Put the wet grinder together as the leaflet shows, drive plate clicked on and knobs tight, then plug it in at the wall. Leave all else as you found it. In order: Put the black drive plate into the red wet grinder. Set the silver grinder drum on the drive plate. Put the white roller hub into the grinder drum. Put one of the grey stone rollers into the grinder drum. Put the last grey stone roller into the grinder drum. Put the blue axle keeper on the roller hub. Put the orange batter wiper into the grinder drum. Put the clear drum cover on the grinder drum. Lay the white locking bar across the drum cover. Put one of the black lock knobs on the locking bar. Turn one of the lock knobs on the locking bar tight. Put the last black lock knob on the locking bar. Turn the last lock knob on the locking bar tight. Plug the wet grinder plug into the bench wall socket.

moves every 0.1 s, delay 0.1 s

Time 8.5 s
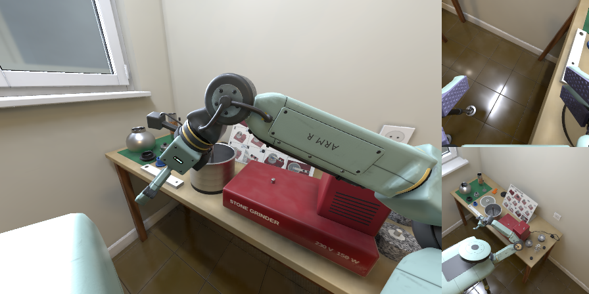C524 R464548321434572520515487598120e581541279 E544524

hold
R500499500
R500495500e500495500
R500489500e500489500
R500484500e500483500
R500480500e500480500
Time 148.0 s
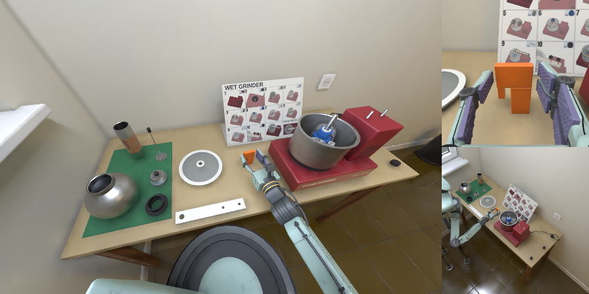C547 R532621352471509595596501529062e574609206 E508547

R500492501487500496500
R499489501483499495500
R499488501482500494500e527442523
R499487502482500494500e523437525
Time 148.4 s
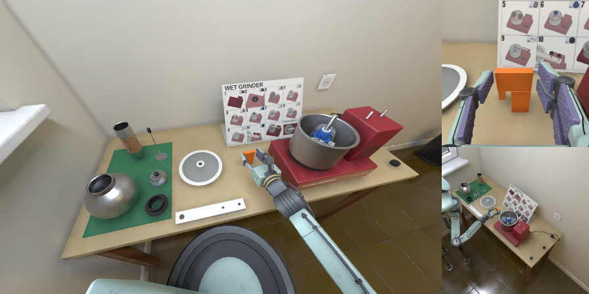C547 R532618352471528592596501530062e583592213 E508547

R499487501482500494500e517427528
R500487501482500494500
R500487501482500494470
R500487502483501495500e491425529
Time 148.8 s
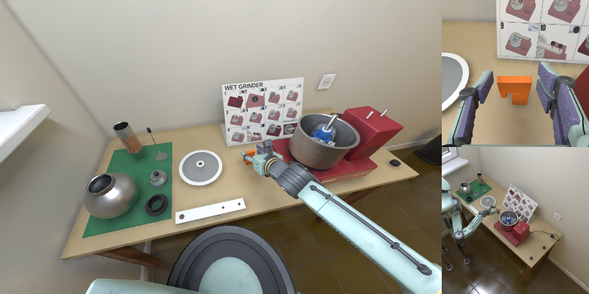C547 R532612353475555580596500530062e587556226 E508547

R500487502483504497500e491450526
R499489501485508500500e497479521
R499493500488512502500e504503518
R500496500490515504500e507514518
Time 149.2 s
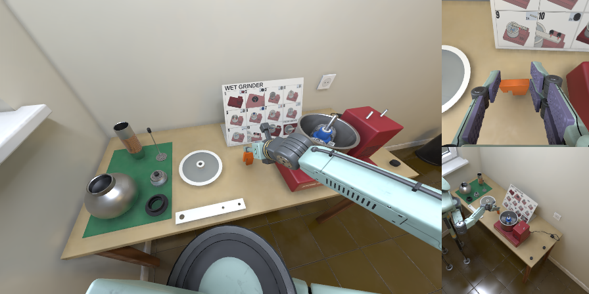C547 R532607353483573567598504521033e586545236 E508547

R501496501491516504500e506510519
R501496501491516504500e505509521
R500497501492516504500e502501521
R500497501492516505500
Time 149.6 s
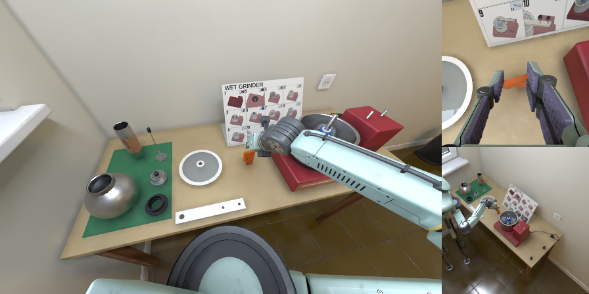C547 R532606353492580560599510499032e588548242 E508547

R500497501492516504500e500497521
R499498501491516504500e501502524
R499499502491516504500
R499499502492516504500e496494522
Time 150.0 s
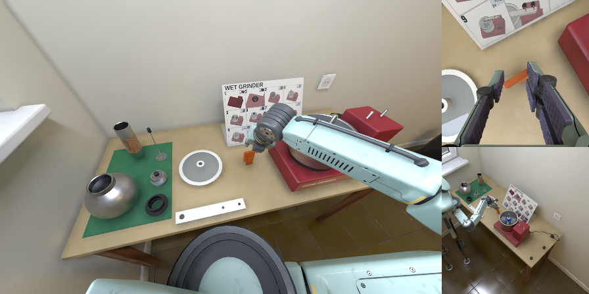C547 R532605354500587549594516470032e587546254 E508547

R499499502492515504500e499504523
R499500503492515504500
R498501503492515504500
R498501502492515504500e495496520
